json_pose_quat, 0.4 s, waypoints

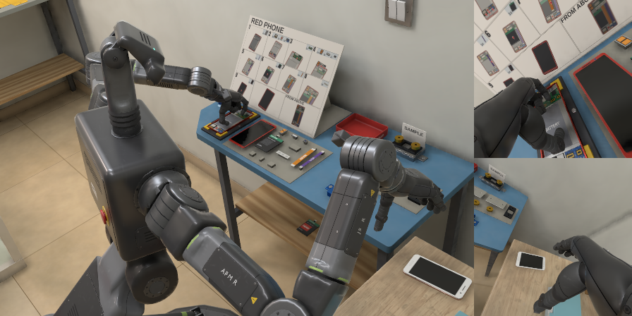R 427 -426 247, 0 0 -100, 100 0 0, 96, tips 15 -12 123, 21 106 124, 4 106 125, -13 107 122, -28 104 102. L 452 412 11, 1 0 -100, -96 -28 -1, 38, tips 15 -10 114, 15 -82 113, 6 -44 74, -10 -40 66, -21 -39 60. Base. Camera -128 -988 993, 30 74 -60, 88 -45 -12
{"right": {"position": [0.427, -0.426, 0.247], "rotation": [0.001, -0.707, -0.707, -0.001], "gripper": 0.096, "thumb": [0.015, -0.012, 0.123], "index": [0.021, 0.106, 0.124], "middle": [0.004, 0.106, 0.125], "ring": [-0.013, 0.107, 0.122], "little": [-0.028, 0.104, 0.102]}, "left": {"position": [0.452, 0.412, 0.011], "rotation": [0.002, -0.799, 0.601, -0.005], "gripper": 0.038, "thumb": [0.015, -0.010, 0.114], "index": [0.015, -0.082, 0.113], "middle": [0.006, -0.044, 0.074], "ring": [-0.010, -0.040, 0.066], "little": [-0.021, -0.039, 0.060]}, "base": [0.000, 0.000, 0.000]}

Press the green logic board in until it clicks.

{"right": {"position": [0.430, -0.424, 0.248], "rotation": [0.001, -0.707, -0.707, 0.000]}, "left": {"position": [0.454, 0.408, 0.026], "rotation": [-0.006, -0.747, 0.665, 0.003], "gripper": 0.013, "thumb": [0.017, -0.029, 0.107], "index": [0.017, -0.068, 0.107], "middle": [0.006, -0.044, 0.073], "little": [-0.021, -0.039, 0.059]}}
